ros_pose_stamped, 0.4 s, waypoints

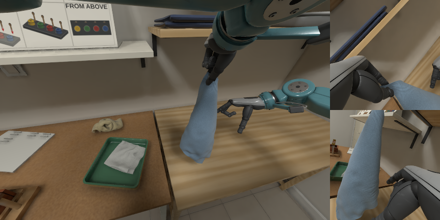R 444 -329 237, -11 47 -88, 75 62 24, 72, tips 15 -12 123, 15 106 124, 6 43 75. L 440 -197 432, 25 -6 -97, -94 23 -26, 0, tips 15 -39 125, 17 -51 126, 6 -45 62. Base. Head -12 38. Camera 178 -18 551, 77 -16 -62, -21 -98 0
right_pose: {position: {x: 0.4441, y: -0.3291, z: 0.2369}, orientation: {x: -0.386, y: -0.888, z: -0.199, w: 0.150}}
right_gripper: {position: 0.0720}
right_thumb: {thumb_x: 0.0152, thumb_y: -0.0124, thumb_z: 0.1228}
right_index: {index_x: 0.0150, index_y: 0.1057, index_z: 0.1236}
right_middle: {middle_x: 0.0062, middle_y: 0.0435, middle_z: 0.0745}
left_pose: {position: {x: 0.4401, y: -0.1968, z: 0.4324}, orientation: {x: -0.611, y: 0.780, z: -0.102, w: 0.083}}
left_gripper: {position: 0.0000}
left_thumb: {thumb_x: 0.0151, thumb_y: -0.0393, thumb_z: 0.1245}
left_index: {index_x: 0.0166, index_y: -0.0515, index_z: 0.1256}
left_middle: {middle_x: 0.0062, middle_y: -0.0451, middle_z: 0.0625}
base: {forward: 0.0000, left: 0.0000, turn_left: 0.000}
head: {pan: -0.209, tilt: 0.664}

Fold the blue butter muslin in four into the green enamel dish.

right_pose: {position: {x: 0.4442, y: -0.3291, z: 0.2366}, orientation: {x: -0.386, y: -0.888, z: -0.199, w: 0.151}}
right_gripper: {position: 0.0721}
right_thumb: {thumb_x: 0.0152, thumb_y: -0.0127, thumb_z: 0.1233}
right_index: {index_x: 0.0148, index_y: 0.1056, index_z: 0.1234}
right_middle: {middle_x: 0.0062, middle_y: 0.0436, middle_z: 0.0746}
left_pose: {position: {x: 0.4403, y: -0.1968, z: 0.4323}, orientation: {x: -0.612, y: 0.780, z: -0.102, w: 0.082}}
left_gripper: {position: 0.0002}
left_thumb: {thumb_x: 0.0191, thumb_y: -0.0701, thumb_z: 0.1095}
left_index: {index_x: 0.0234, index_y: -0.0207, index_z: 0.1089}
left_middle: {middle_x: 0.0062, middle_y: -0.0448, middle_z: 0.0631}
base: {forward: 0.0000, left: -0.0002, turn_left: 0.000}
head: {pan: -0.212, tilt: 0.664}
